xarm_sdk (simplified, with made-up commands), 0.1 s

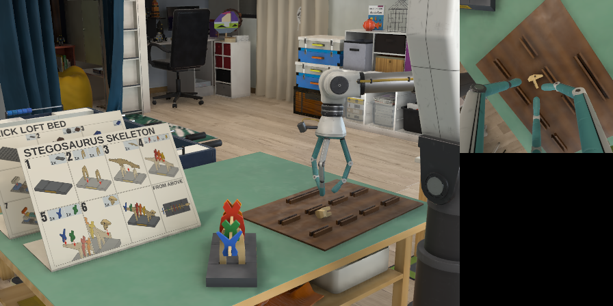R 525 -202 846, -6 10 -99, 51 -85 -12, 43, tips 0 -45 200, 17 10 199, -17 10 199. Base. Camera -576 866 1377, 80 -54 -27, -56 -83 -1
arm.set_servo_cartesian([525.0, -201.5, 846.1, -173.2, -0.1, 30.9])
arm.set_gripper_position(209)
arm.move_thumb(0.0, -44.6, 199.6)
arm.move_index(16.7, 9.7, 199.1)
arm.move_middle(-16.9, 10.1, 199.2)
base.move(0.0, 0.0, 0.0)

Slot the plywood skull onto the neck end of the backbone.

arm.set_servo_cartesian([531.0, -194.4, 843.7, -170.6, 1.7, 42.4])
arm.move_thumb(0.0, -44.8, 199.1)
arm.move_index(16.8, 9.9, 199.1)
arm.move_middle(-17.0, 10.3, 199.1)
base.move(0.2, -0.1, 0.0)
